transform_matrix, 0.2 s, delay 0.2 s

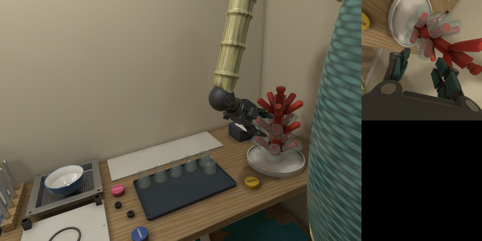R 485 -317 252, -25 -73 -64, 9 -67 73, 63. Camera 72 430 673, 70 -58 -42, -67 -74 -9
matrix: 0.964 0.086 -0.252 0.485 -0.130 -0.673 -0.728 -0.317 -0.233 0.734 -0.638 0.252; gripper: 0.063

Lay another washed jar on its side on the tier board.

matrix: 0.976 -0.188 -0.111 0.518 -0.213 -0.704 -0.678 -0.283 0.049 0.685 -0.727 0.235
